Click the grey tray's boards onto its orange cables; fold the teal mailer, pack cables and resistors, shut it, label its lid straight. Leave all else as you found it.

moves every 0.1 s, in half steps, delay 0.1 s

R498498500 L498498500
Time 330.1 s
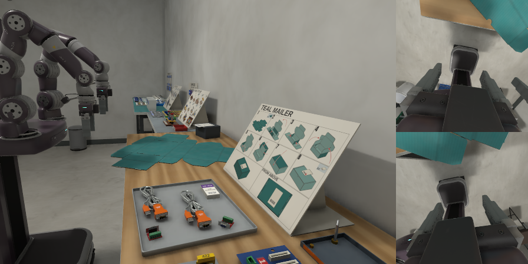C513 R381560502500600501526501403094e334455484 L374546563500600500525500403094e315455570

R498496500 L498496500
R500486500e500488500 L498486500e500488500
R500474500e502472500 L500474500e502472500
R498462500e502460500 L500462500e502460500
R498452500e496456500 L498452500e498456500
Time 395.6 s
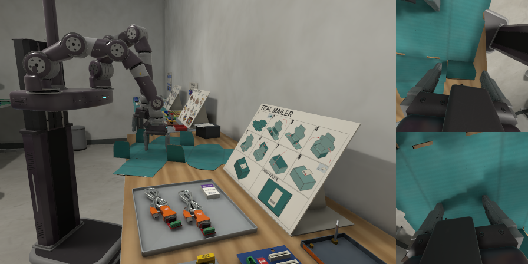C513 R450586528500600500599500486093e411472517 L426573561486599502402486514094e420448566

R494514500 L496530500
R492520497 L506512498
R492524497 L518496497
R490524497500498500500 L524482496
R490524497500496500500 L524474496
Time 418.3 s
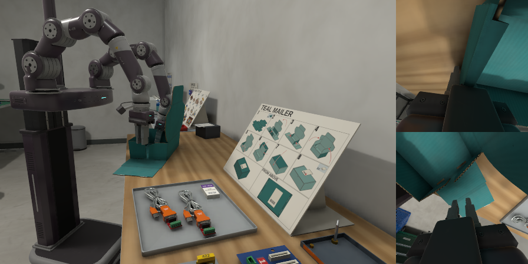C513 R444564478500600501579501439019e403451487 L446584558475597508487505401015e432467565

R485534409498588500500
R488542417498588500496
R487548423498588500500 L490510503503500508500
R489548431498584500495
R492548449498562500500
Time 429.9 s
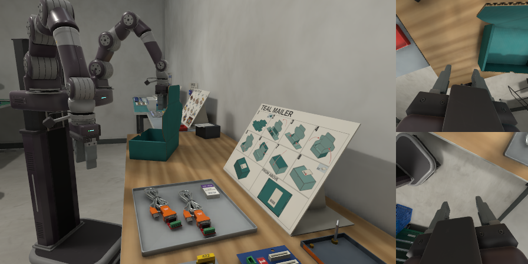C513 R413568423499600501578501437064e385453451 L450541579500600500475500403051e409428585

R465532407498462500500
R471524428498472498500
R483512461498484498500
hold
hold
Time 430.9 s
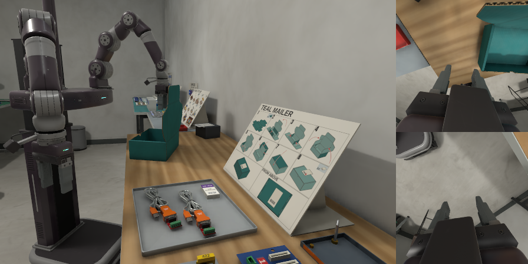C513 R405575402500600500593500463064e379464439 L450541579500600500475500403051e409428585

hold
hold
hold
R500498502
B500495506
B501486517
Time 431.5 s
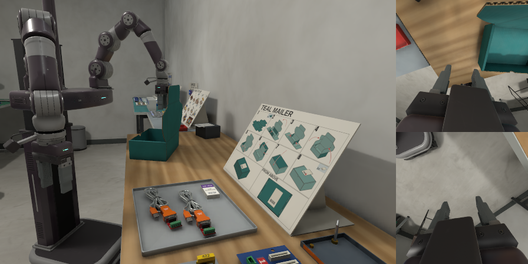C513 R404575402500600500593500463064e379464439 L450541579500600500475500403051e409428585

R498498500 B501475530
B502466541
B503458551
B504449561
B505444568
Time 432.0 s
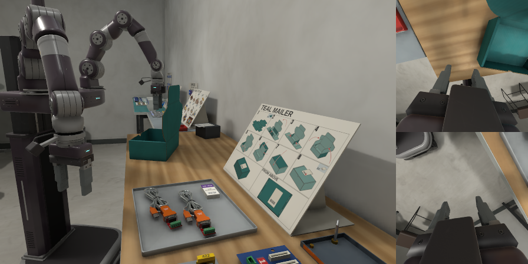C513 R422575397500600500597500477064e389464431 L442541579500600500489500401051e402428579

B506439574
B506436577
B507435579
B507435579
B506438575
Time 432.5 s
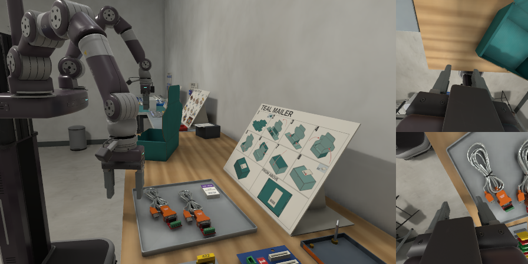C513 R458575393500600500600500504064e416464417 L427540573500600500517500401051e388428564

B505441572
B505447565
B504454556
B503462546
B502471536
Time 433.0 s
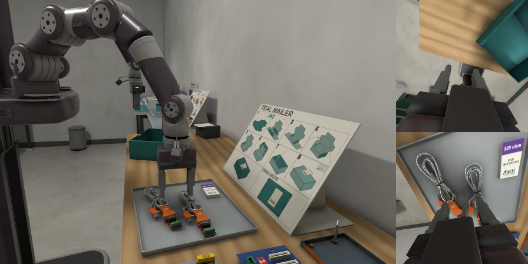C513 R489575398500600500596500528064e444464412 L416541566500600500540500408051e380428547

B501481523
B500491511
hold
hold
hold
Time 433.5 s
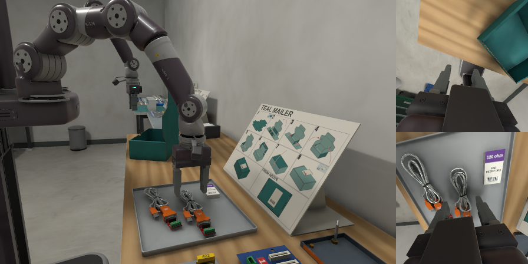C513 R496575401500600500594500534064e452464411 L413541564500600500545500411051e378428541

hold
hold
hold
hold
hold
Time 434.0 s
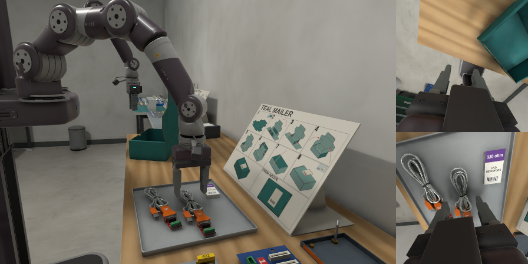C513 R496575401500600500594500534064e452464411 L413541564500600500545500411051e379428541

R499510510500500500482
R501526518
R501536516
R499534508
R498524502
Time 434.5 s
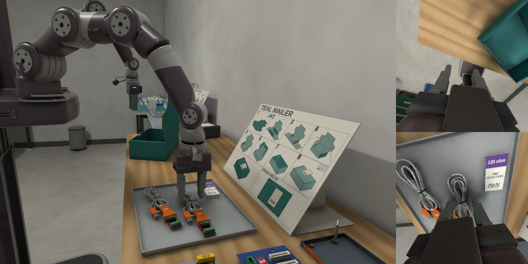C513 R496581403499600500594501534046e454468412 L413541564500600500545500411051e379428541

R496514502
R498508500
R498506500498500498463
hold
R498498502
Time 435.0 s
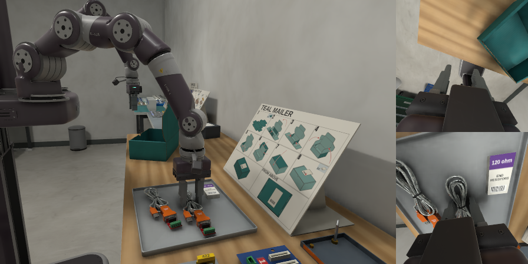C513 R496585403500600500594500534022e455472412 L413541564500600500545500411051e378428541

hold
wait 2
R496492500
R496464502
R489434509500502500500
R463428535500508500500
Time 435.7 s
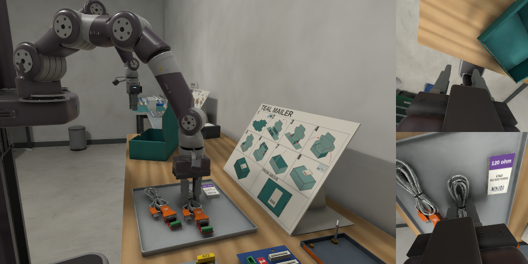C513 R496582404500600500594500534022e454469413 L413541564500600500545500411051e378428541

R433440563500514502500
R416454580502516502500
R407464588502518502500
R403470591502520502500
R403470591502520502500
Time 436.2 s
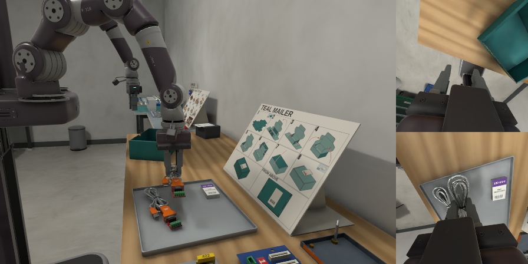C513 R480568419501600499598500522022e445450423 L413541564500600500545500411051e379428541

R405470589502520504500
R405470589499520508500
R405470589497520510500
R407472590497518510500
R419474594498518506500
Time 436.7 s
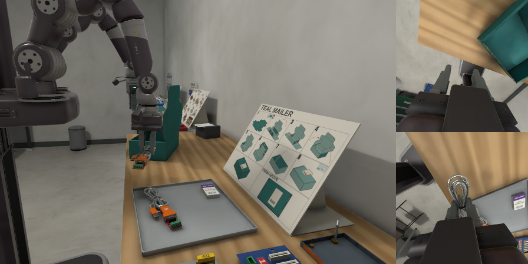C513 R455561443497600498600503503022e433438439 L413541564500600500545500411051e379428541

R435478600500518502500
R456484607502514496500
R478490613505508492500
R501496620507504492500
R517500628506502494500
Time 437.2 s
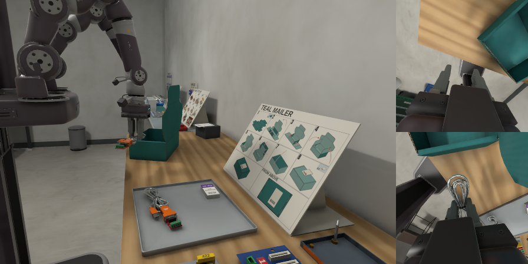C513 R441556470498600497599502490022e421434457 L413541564500600500545500411051e379428541

R525502630
R527502628504502500500
R527502628
R529502630502502498500
R527504630502504498500
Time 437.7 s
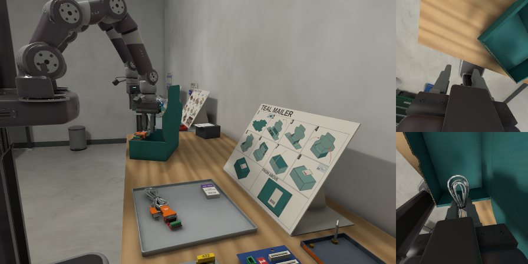C513 R447557504499600499599500488022e421442474 L413541564500600500545500411051e379428541

R527504628
R522502608
R518500582504502498500
R509500547
hold
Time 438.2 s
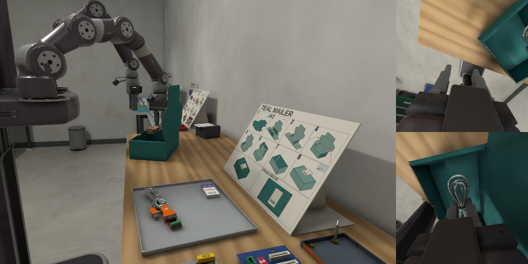C513 R453558534499600499599500486022e423457488 L413541564500600500545500411051e378428541

hold
hold
R500498498
hold
hold
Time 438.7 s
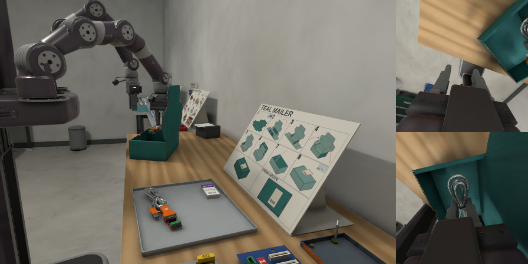C513 R453558536500600500599500486022e423459489 L413541564500600500545500411051e378428541

R500496498
hold
hold
hold
R508524495499500492500
R517552491497500482500
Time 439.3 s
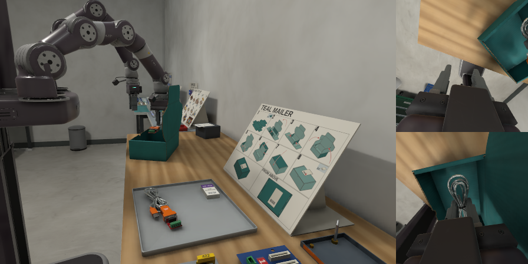C513 R454558536500600500599500486022e423459489 L413541564500600500545500411051e378428541

R523574492498498476500
R527582492498498472500
R523576492498500476500
R519564493499500480500
R512546495499500488500
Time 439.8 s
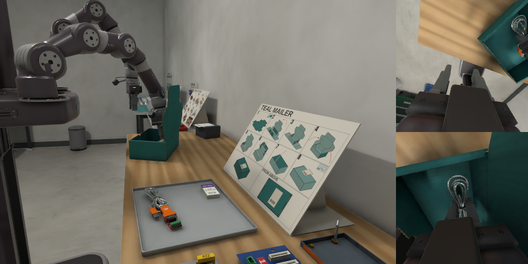C513 R460576534519598497597481487022e423471493 L413541564500600500545500411051e378428541

R506526496
R502512496
hold
hold
hold
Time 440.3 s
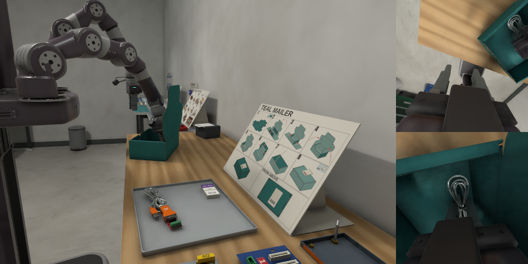C513 R462584533524597496596476487022e423477495 L413541564500600500545500411051e378428541

hold
hold
R498496498
hold
hold
hold
R498498498500500500513
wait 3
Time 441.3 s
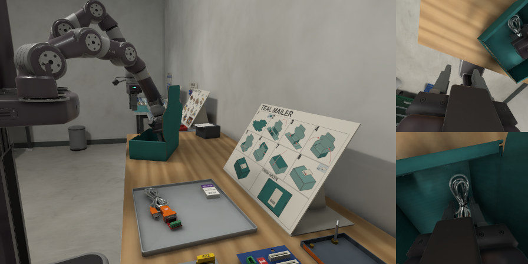C513 R462583534524597496596476487035e423477495 L413541564500600500545500411051e378428541

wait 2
R496484498
R492460497
R484432499501500508500
R470412500504500524500
R463408487506500534500
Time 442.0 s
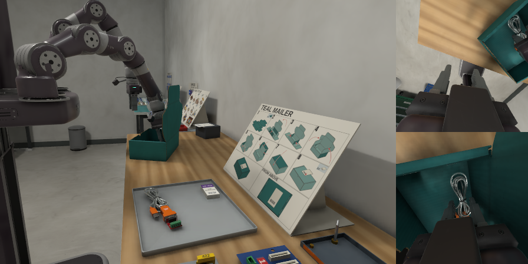C513 R460576534522597497597478487035e422470493 L413541564500600500545500411051e378428541

R463424463504498532500
R465448427502496524500
R466472393501494512500
R469488373500492504500
R470494365498492502500
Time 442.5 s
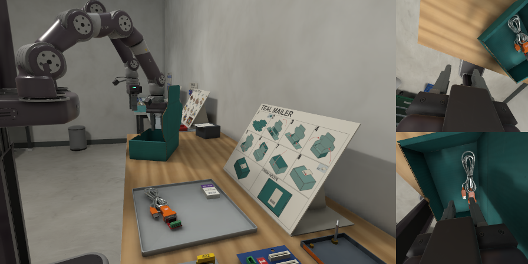C513 R451559521501600501599499489035e422450482 L413541564500600500545500411051e379428541

R470494363498492502500
R469494367498492502500
R470494365496492504500
R469494367493492508500
R475496368493492510500
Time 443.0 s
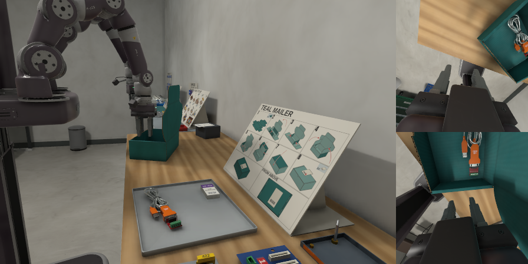C513 R444558486500600501600500496035e421438465 L413541564500600500545500411051e379428541

R487502369493492512500
R505510374495488512507
R523518379499480508500
R541526383502474504506
R554530388504472500500
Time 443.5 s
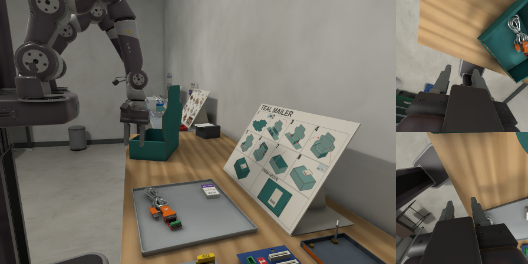C513 R443560453492600499599508508042e428436446 L413541564500600500545500411051e379428541

R564534388504472498507
R568536389502472494500
R568536391501470490507
R568536389499470486500
R561532400497474488504
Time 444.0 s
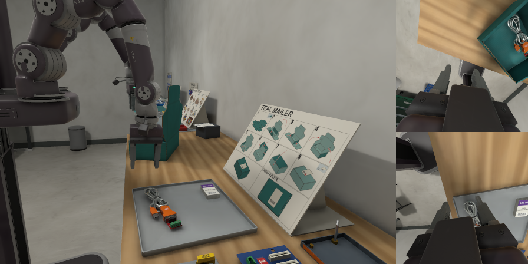C513 R460569424494600502594505533062e440446425 L413541564500600500545500411051e379428541

R550526417497480492500
R532518442496486496500
R516506471
R503500492
hold
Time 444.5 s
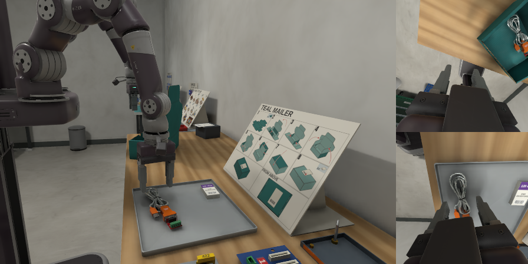C513 R472575406499600501588500548066e444454413 L413541564500600500545500411051e379428541

hold
hold
hold
R498498502
hold
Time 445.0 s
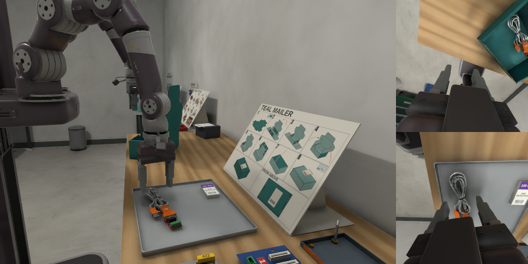C513 R472575406500600500588500548066e444454413 L413541564500600500545500411051e379428541

hold
hold
R498514500500500500480
R498528500
R500536500
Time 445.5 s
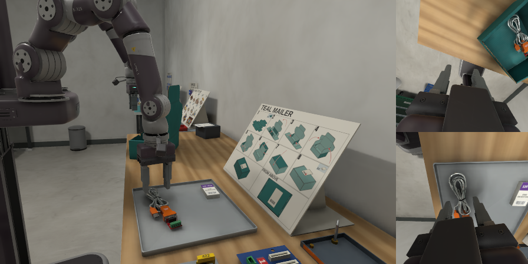C513 R471577406500600500588500548046e445455413 L413541564500600500545500411051e379428541

R500534500
R498524500
R498512500
R498508502
R498506502500500498463
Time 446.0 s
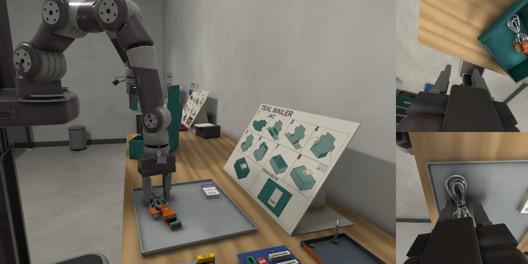C513 R472584406500600500588500548046e447461412 L413541564500600500545500411051e379428541

R498502500
hold
hold
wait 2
R498492502
R496462504
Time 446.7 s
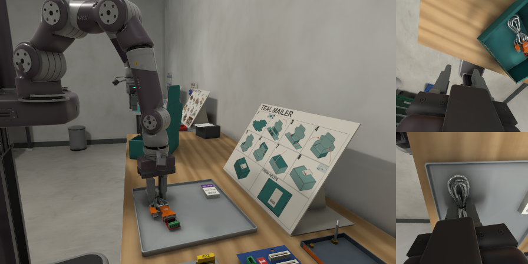C513 R472585406500600500588500548022e448462412 L413541564500600500545500411051e379428541

R489432511500502500500
R467426546500514504500
R444436582502526506500
R430448603499532510500
R426456611499534514500
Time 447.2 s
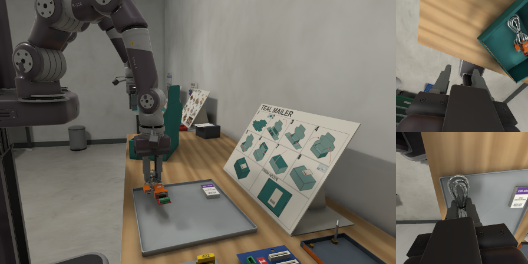C513 R466571415499600500592501539022e441448419 L413541564500600500545500411051e379428541

R424460615497536512500
R424462615498536506500
R426464615496536502500
R433466618496534500500
R449472621498528496500
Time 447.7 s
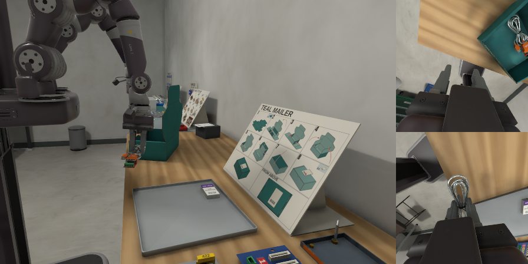C513 R447561445493600497599507507022e430437442 L413541564500600500545500411051e379428541

R467480624502520494500
R485490631507512492500
R500498634509506491500
R510500639
R514502641504504498500
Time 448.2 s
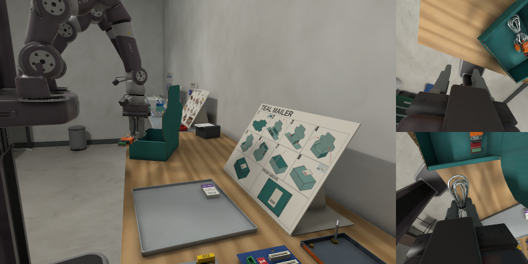C513 R440557479499600498600500491022e419435461 L413541564500600500545500411051e379428541

R514502639
R516502642504504500500
R516504642504504498500
R516504636
R514502617502502498500
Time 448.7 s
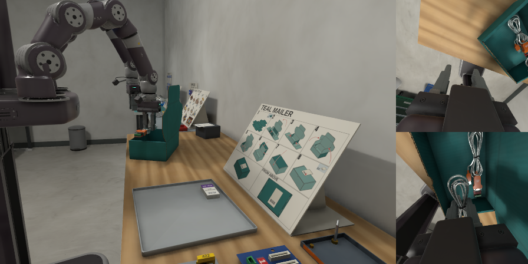C513 R444557516500600499599500487022e419446480 L413541564500600500545500411051e379428541

R510506591
R504528550
R501554516
R500576500
R500586498502502500500
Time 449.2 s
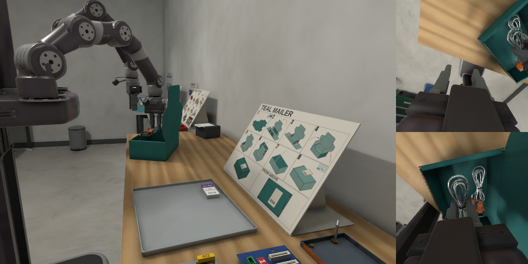C513 R447564536500600499599500487022e420460491 L413541564500600500545500411051e378428541

R498584498
R498572496
R498548496
R498530496
hold
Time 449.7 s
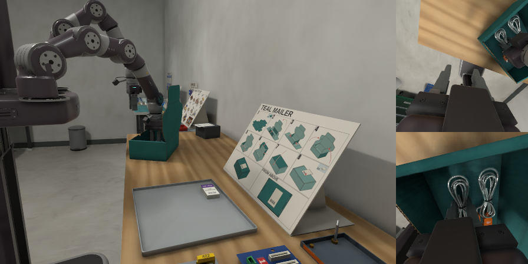C513 R447583536500600500599500486022e422475495 L413541564500600500545500411051e378428541

hold
R500498498
hold
R498498498500500500513
R498498498
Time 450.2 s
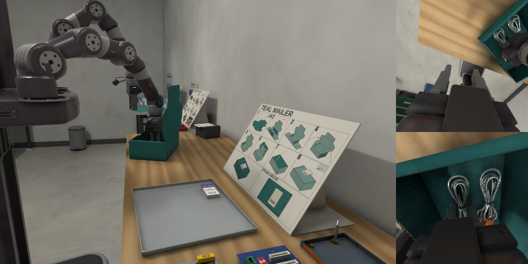C513 R447585536500600500599500486022e423477495 L413541564500600500545500411051e378428541

hold
hold
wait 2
R500494496
R500472498
R498444498
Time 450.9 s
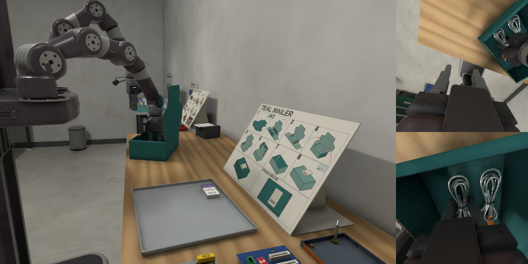C513 R447585536500600500599500486035e422476495 L413541564500600500545500411051e378428541

R498414498
R499400492
R496408468500502500500
R492430437500506502500
R487460401498510502500
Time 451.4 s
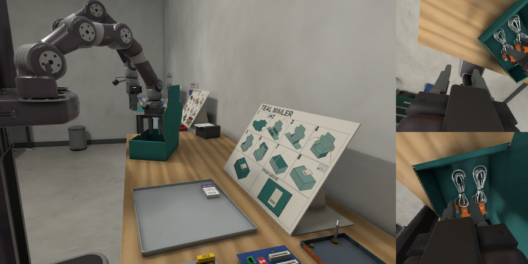C513 R446564534501600501599499485035e420459490 L413541564500600500545500411051e378428541

R485482375498512502500
R482492362498514502500
R480492360498516502500
R480492360498516500500e507454436 Le500500500
R480494362498514502500
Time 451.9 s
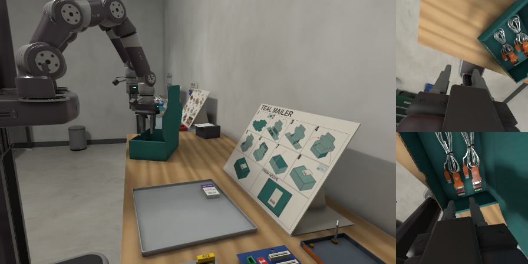C513 R443559503500600501597500474035e419442473 L413541564500600500545500411051e379428541

R482496362494514506500
R488496365491516509500
R503500372493516510500
R524506385495520508512
R551512403496528502500
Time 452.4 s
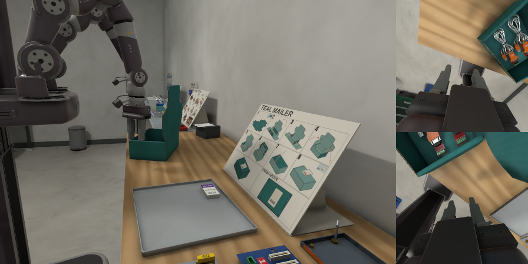C513 R441558468495600499592504461035e424435456 L413541564500600500545500411051e379428541

R576518417498536496510
R598524427499540490500
R611526434499540488510
R617528436499540492500
R619528436498542496510
